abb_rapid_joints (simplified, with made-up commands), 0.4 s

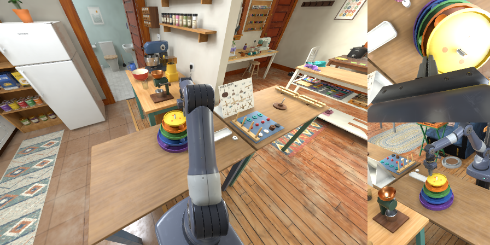R joints 24 49 52 0 80 -12, 590 -230 218, 0 1 -100, 19 98 1, 3. Torso joints 516. Base. Head -30 42. Camera 14 111 749, 64 -37 -67, -49 -87 0
MoveAbsJ [23.6,48.7,52.0,0.2,79.6,-12.5], v10, fine, tool0;
g_MoveTo 3.1;
Set_torso [516.2];
Set_base [0.0,0.0,0.0];
Set_head [-29.6,42.1];

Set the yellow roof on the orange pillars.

MoveAbsJ [23.5,48.7,51.9,0.2,79.7,-12.7], v10, fine, tool0;
g_MoveTo 17.1;
